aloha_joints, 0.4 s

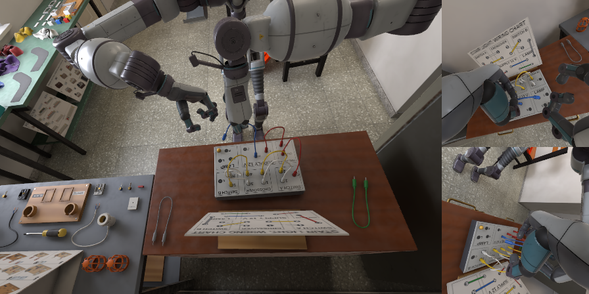R joints 107 64 -75 121 111 -60 -107, 632 -149 255, 64 35 -68, -70 64 -33, 28, tips 24 25 133, 25 92 135, 9 54 92. L joints 122 27 -87 111 76 -95 93, 639 -50 268, -25 -5 -97, -95 -17 25, 0, tips 24 -49 134, 28 -65 136, 9 -56 79. Torso joints 464. Base. Camera 1030 -27 799, -49 -12 -86, 3 99 -16
[2.130, 0.473, -1.511, 1.943, 1.327, -1.660, 1.623, 0.00, 0.024, -0.049, 0.134, 0.028, -0.065, 0.136, 0.009, -0.056, 0.079, 1.867, 1.124, -1.317, 2.104, 1.936, -1.053, -1.874, 0.23, 0.024, 0.025, 0.133, 0.025, 0.092, 0.135, 0.009, 0.054, 0.092, 0.464, 0.000, 0.000, 0.000]

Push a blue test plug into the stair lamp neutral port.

[2.130, 0.473, -1.511, 1.943, 1.327, -1.660, 1.623, 0.00, 0.026, -0.065, 0.124, 0.031, -0.049, 0.125, 0.009, -0.056, 0.079, 1.861, 1.122, -1.320, 2.106, 1.929, -1.043, -1.872, 0.22, 0.024, 0.027, 0.133, 0.025, 0.090, 0.135, 0.009, 0.055, 0.092, 0.464, 0.000, 0.000, 0.000]
